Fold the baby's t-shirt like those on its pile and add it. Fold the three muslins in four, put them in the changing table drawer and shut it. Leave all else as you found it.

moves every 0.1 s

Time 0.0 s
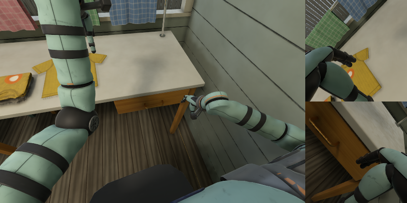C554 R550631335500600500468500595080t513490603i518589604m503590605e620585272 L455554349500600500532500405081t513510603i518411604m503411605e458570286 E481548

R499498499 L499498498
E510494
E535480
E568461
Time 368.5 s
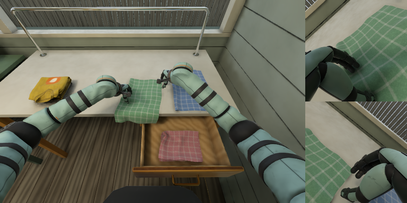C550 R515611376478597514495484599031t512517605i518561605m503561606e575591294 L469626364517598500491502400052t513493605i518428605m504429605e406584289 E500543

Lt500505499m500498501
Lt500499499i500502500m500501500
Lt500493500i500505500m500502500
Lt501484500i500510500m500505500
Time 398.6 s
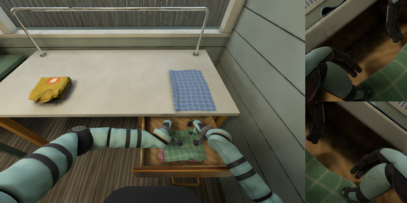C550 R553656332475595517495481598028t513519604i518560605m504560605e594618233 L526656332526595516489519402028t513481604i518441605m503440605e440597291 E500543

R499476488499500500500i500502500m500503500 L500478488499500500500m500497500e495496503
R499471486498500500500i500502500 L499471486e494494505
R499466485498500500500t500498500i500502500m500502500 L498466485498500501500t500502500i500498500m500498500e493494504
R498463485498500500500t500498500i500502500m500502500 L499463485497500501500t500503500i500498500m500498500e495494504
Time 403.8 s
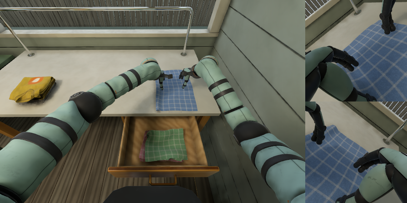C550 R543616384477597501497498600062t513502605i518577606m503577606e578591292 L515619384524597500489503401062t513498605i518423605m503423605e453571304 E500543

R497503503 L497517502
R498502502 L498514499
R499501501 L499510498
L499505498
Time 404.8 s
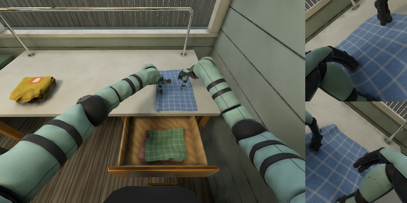C550 R542618386477597502497498600062t513502605i518577606m503577606e577590294 L515626386524597501489503401063t513499604i518423605m504423605e457572303 E500543

hold
Lm500498501
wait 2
Lt500496500i500502500m500501500
Lt500490500i500506500m500503500
Lt500484500i500510500m500506500
Lt500485500i500509500
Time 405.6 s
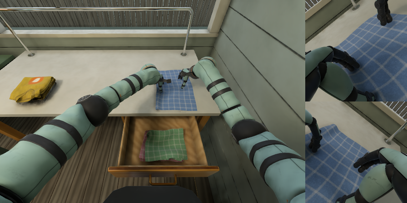C550 R542618386477597502497497600062t513502605i518577606m503577606e577590294 L515626386524597501489503401050t514491605i518431605m504426605e457572303 E500543

Lt500486499i500508500m500508500
Lt499492499m500508500
Lt499497500i500502500m500506500
R500498499 Lt499504500i500497500m500502500
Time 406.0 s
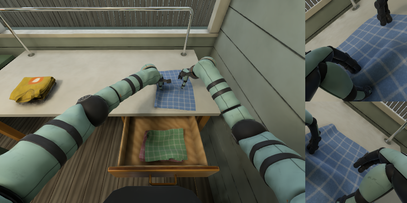C550 R542618386477597502497498600062t513502605i518577606m503577606e577590293 L515626386524597501489504401036t514482604i518436605m504431605e457572303 E500543

Lt499508501i500494500m499499501
Lt499510501i500493500m499498501
Lt499510500i500496500
Lt499510500m500498501
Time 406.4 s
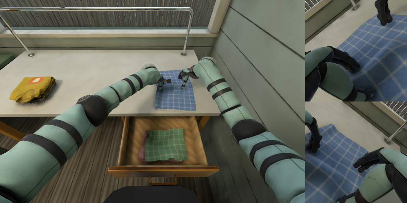C550 R542617386477597502497497600062t513502605i518577606m503577606e577590294 L515626386524597501489504401045t514488605i518430605m504430605e457572303 E500543

Lt499509500
Lt498507500m499497501
Lt499497500i500502500m499500500
Lt500488499i500506500m500503500
Lt500480497i500510499m500505499
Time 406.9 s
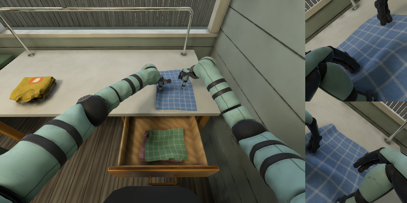C550 R542617386477597502497497600062t513502605i518577606m503577606e577590294 L515626386524597501489503401048t513491605i518432605m504430605e457572303 E500543

Lt501478496i500512498m500507499
Lt500483497i500510499m500509500
Lt500494499i500505499
Lt499501501i500501500
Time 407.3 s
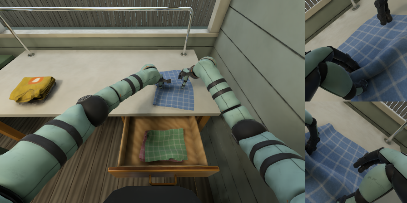C550 R542618386477597502497498600062t513502605i518577606m503577606e577590293 L515626386524597501489504401017t514471602i518444604m504438604e457572303 E500543

Lt499504502m499504501
Lt499504502i500499501
Lt500505501i500497501m500501501
Lt500508501i500494501m500497501
Lt500511501i500493501m500496501
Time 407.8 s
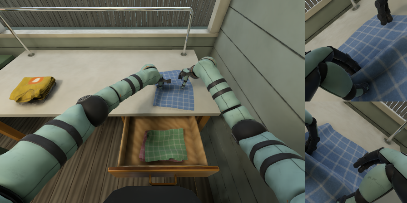C550 R542618386477597502497498600062t513502605i518577606m503577606e577590293 L515626386524597501489504401024t513477604i518441605m504440604e457572303 E500543

Lt499510501m500495501
Lt499509501m499495502
Lt499508501m499494502
Lt499508501
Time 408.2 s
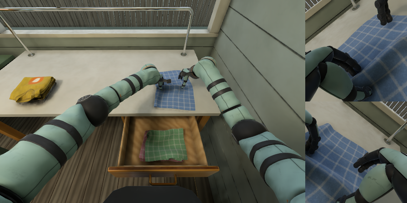C550 R542617386477597502497497600062t513502605i518577606m503577606e577590294 L515626386524597501489504401034t513484604i518436606m504438604e457572303 E500543

Lt499507500
Lm500495502
Lt499500500i500502500m500498501
Lt500492499i500505499m500501500
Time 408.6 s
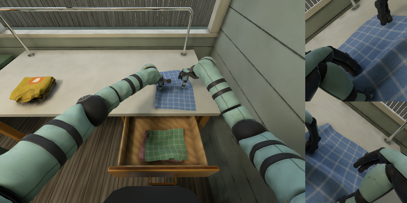C550 R542617386477597502497497600062t513502605i518577606m503577606e577590294 L515626386524597501489503401039t513488605i518436606m503437605e457572303 E500543

Lt500484497i500509498m500503499
Lt501478495i499512497m500506499
Lt501485497
Lt500496500i500503500
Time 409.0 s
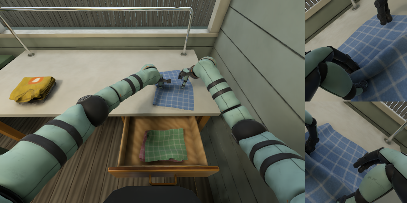C550 R542618386477597502497498600062t513502605i518577606m503577606e577590293 L515626386524597501489504401015t514471602i517446603m504440603e457572303 E500543

Lt499503502i500499501m500502501
Lt499505502
Li500498501
Lt499506501i500497501m500499501
Lt499508501i501494501m500498501
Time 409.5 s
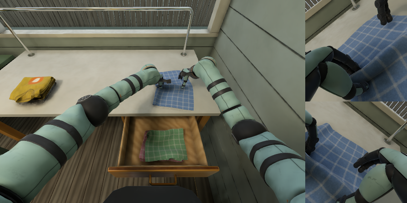C550 R542618386477597502497498600062t513502605i518577606m503577606e577590293 L515626386524597501489504401019t513475603i517445605m504442604e457572303 E500543

Lt500508501m500497501
Lt500508501i500496500m500497502
Lt500507501i500498500m499497502
Lt499500501i500501500
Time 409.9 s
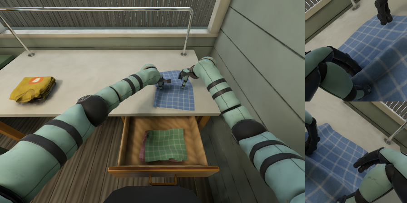C550 R542617386477597502497497600062t513502605i518577606m503577606e577590294 L515626386524597501489504401027t513481604i518440605m504442604e457572303 E500543

Lt500493499i500505499m500500501
Lt501486497i500509498m500502500
Lt501484496i500510498m500503500
Lt501485495i499509498m500505499
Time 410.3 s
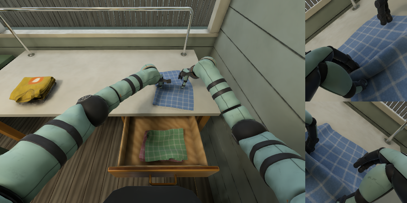C550 R542618386477597502497498600062t513502605i518577606m503577606e577590293 L515626386524597501489504401008t514467602i518449603m504443604e457572303 E500543

Li499507498
Lt500492497i500506498m500504499
Li500506498m500504500
Lt500492498i500507498
Lm500504500
Lt500492497i500508498
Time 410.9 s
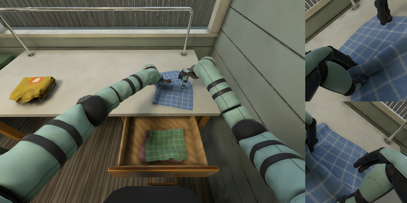C550 R542617386477597502497497600062t513502605i518577606m503577606e577590293 L515626386524597501489504401001t515463601i518450604m504448603e457572303 E500543

Lt500491496i499509497m500504499
Li499510497
Lm500504499
hold
Lt500490496
Li500510496
Lm500504499
Li500511496
hold
hold
Lt500489496
L498501497
Lm500504499
hold
Lt500489495m500505499
Li499512496
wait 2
Lt500488495
hold
L498499497
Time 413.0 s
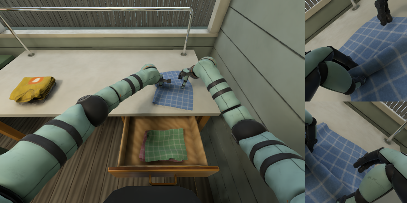C550 R542618386477597502497498600062t513502605i518577606m503577606e577590293 L515626386524597501489504401001t515463602i518450605m503450604e457572303 E500543

L498495497i499512495
L499492497m500505498
L499489497
L499488496
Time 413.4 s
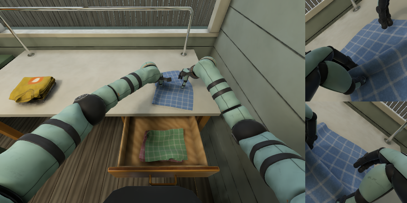C550 R542618386477597502497498600062t513502605i518577606m503577606e577590293 L515624385524597500489503401000t514463602i517450605m503450604e455572303 E500543

L499489497
L499492497
hold
hold
hold
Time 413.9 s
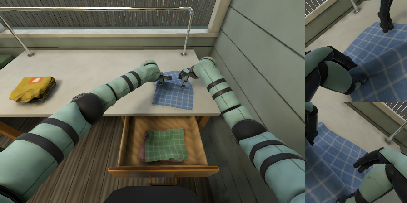C550 R542618386477597502497498600062t513502605i518577606m503577606e577590293 L515621385524597500489503401000t514463602i517450605m503450604e454571304 E500543

hold
hold
L499498497
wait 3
R498501499t500501500m500499500
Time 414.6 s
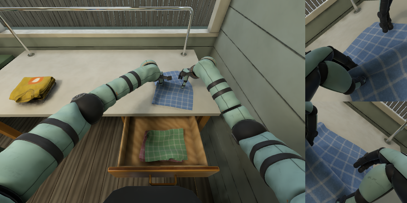C550 R542618386477597502497498600062t513502605i518577606m503577606e577590293 L515621384524597500489503401000t514463602i517450605m503450604e454571304 E500543

R496504498t500505500i500496500m500495500 L499499498
R495507498 L499501498
R495509498t500505500m500495500 L499502498
R497511498i500496500 L499503498
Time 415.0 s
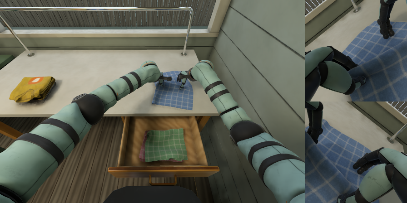C550 R540622386477597502497498600053t513507605i518573606m503571606e576591293 L515622385524597500489503401000t514463602i517450605m503450604e454572304 E500543

R498512498t500505500i500497500 L499503498
R499510498t500501500i500499500 L499502498
R500507499t500503500i500498500m500498500 L499502497
R500503499t500499500i500499500m500500499
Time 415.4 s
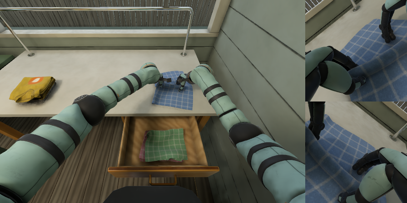C550 R540626386477597502497497600048t513509605i518571606m504570605e575592292 L515624385524597500489503401000t514463602i517450605m503450604e455572303 E500543

Rm500501500
Rt500498500
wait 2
R499501498t499498500m499501501
Rt500503500i500499500m499500501
Rt500510499i500494499m500497500
Rt501518498i500489499m500494500
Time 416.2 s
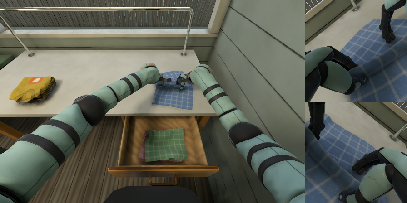C550 R540626386477597502497497600041t513514604i518566605m504570605e575593292 L515624385524597500489503401000t514463602i517450605m503450604e455573304 E500543

Rt501518497i500489498m500492499
Ri500491499m500491500
Rt500504500i500496500
Rt499499500i500499500
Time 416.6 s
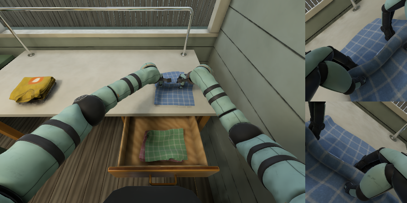C550 R540626386477597502497497600018t514528602i518556604m504562604e575593292 L515624385524597500489503401000t514463602i517450605m503450604e455572304 E500543

Rt499494502i500503501m500499501
Rt499489502i500507501m500502501
Rt499488502i500507501
Rm499503501
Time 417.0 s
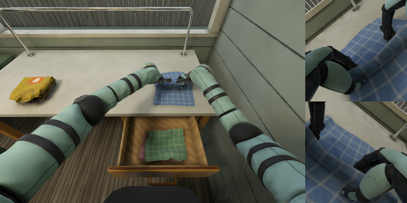C550 R540626386477597502497497600031t513518604i518563605m504562604e575593292 L515624385524597500489503401000t514463602i517450605m503450604e455573304 E500543

Rt500494500
Rt500495500m499503501
Rt500495500
Rt500503500i500498500m500501501
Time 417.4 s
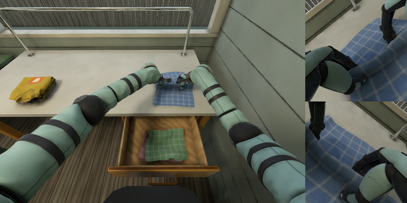C550 R540626386477597502497497600036t513514604i518564605m503562604e575593292 L515624385524597500489503401000t514463602i517450605m503450604e455573304 E500543

Rt500510499i500495499m500499500
Rt501517497i500491498m500497499
Rt501517496i500490498m500495499
Rt501514496i500491498m500494499
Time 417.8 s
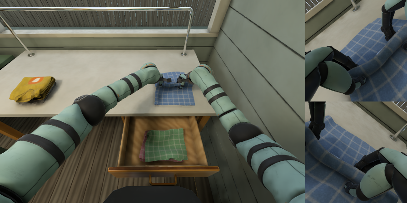C550 R540626386477597502497497600017t514529602i518555604m504560603e575593292 L515624385524597500489503401000t514463602i517450605m503450604e455572303 E500543

Rt500507498i500495499m500495500
Rt500504499i500497499m500496500
Rt500501500i500498500m500497501
Rt500505499i500496499m500496500
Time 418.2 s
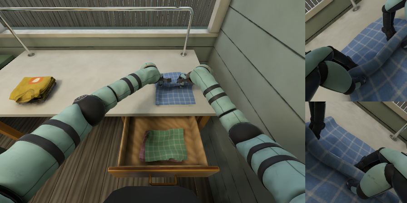C550 R540626386477597502497497600006t514534601i518551603m504555603e575593292 L515624385524597500489503401000t514463602i517450605m503450604e455572304 E500543

Rt500504499
Rt500507498i499494499m500496500
Rt501508498i499493499m500496500
Rt501508497
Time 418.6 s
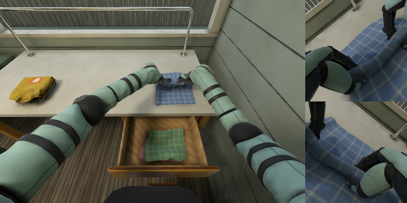C550 R540626386477597502497497600002t514536601i517550604m504551603e575593292 L515624385524597500489503401000t514463602i517450605m503450604e455573304 E500543

Rt501509497i500492498m500496500
R500500499t501510496i500491497m500496499
Ri500491497m500496499
Rt501511496i500490497m500496499
hold
Ri499490496m500496499
Rt501512495m500495499
Ri499489496
hold
hold
Rt501513495
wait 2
R500497498m500495498 L500496499
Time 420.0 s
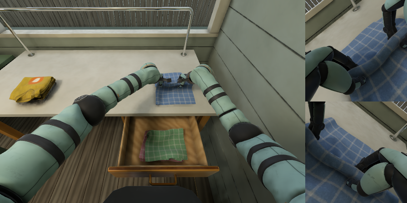C550 R540626386477597502497497600001t514536602i517549605m504550604e575592292 L515624385524597500489503401000t514463602i517450605m503450604e455573304 E500543

R500493498 L500492499
R500487498 L499488498
R500481497t501513494i500488495 L498485496
R500478495 L499483495
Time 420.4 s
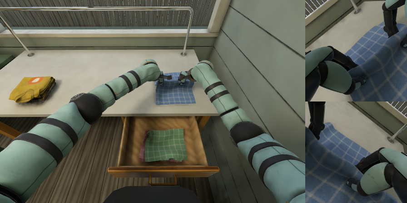C550 R540620385477597502497497600001t514536602i518549605m503550604e576592292 L515619384524597500489503401000t514463602i517450605m503450604e453571304 E500543

R500478494m500494498 L499482495
R500479494499500500500 L499481494499499500500
R500479494 L499481494
R500479493499500501500 L500481493499499500500e495491503
